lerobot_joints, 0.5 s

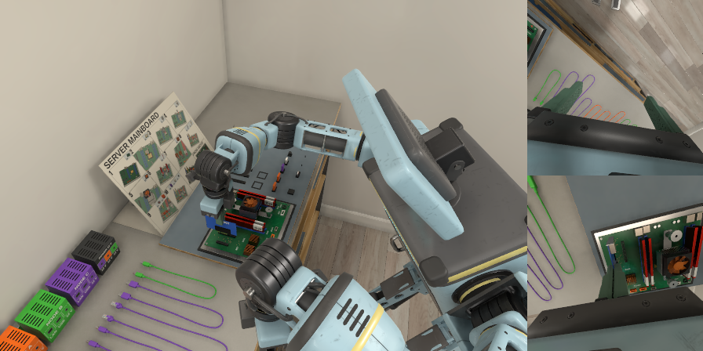R joints 119 35 -77 83 -92 103 78, 581 -218 130, -1 -1 -100, -50 -87 1, 0. L joints 155 33 -102 83 119 -101 50, 526 200 299, 0 0 -100, 0 100 0, 110. Torso joints 375. Base. Camera 585 462 947, -14 -71 -69, -98 18 0
{"right_j1.pos": 119.3, "right_j2.pos": 35.2, "right_j3.pos": -77.4, "right_j4.pos": 83.4, "right_j5.pos": -91.6, "right_j6.pos": 103.0, "right_j7.pos": 77.7, "right_grip.pos": 0, "left_j1.pos": 155.2, "left_j2.pos": 33.2, "left_j3.pos": -102.4, "left_j4.pos": 83.2, "left_j5.pos": 118.6, "left_j6.pos": -101.4, "left_j7.pos": 49.6, "left_grip.pos": 100, "t1.pos": 375.1, "forward.pos": 0.0, "left.pos": 0.0, "turn_left.pos": 0.0}

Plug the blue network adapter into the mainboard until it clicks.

{"right_j1.pos": 117.7, "right_j2.pos": 34.1, "right_j3.pos": -79.5, "right_j4.pos": 83.3, "right_j5.pos": -92.6, "right_j6.pos": 99.7, "right_j7.pos": 78.5, "right_grip.pos": 0, "left_j1.pos": 155.1, "left_j2.pos": 33.3, "left_j3.pos": -102.4, "left_j4.pos": 83.3, "left_j5.pos": 118.6, "left_j6.pos": -101.3, "left_j7.pos": 49.6, "left_grip.pos": 100, "t1.pos": 375.8, "forward.pos": -0.1, "left.pos": -0.2, "turn_left.pos": 0.0}
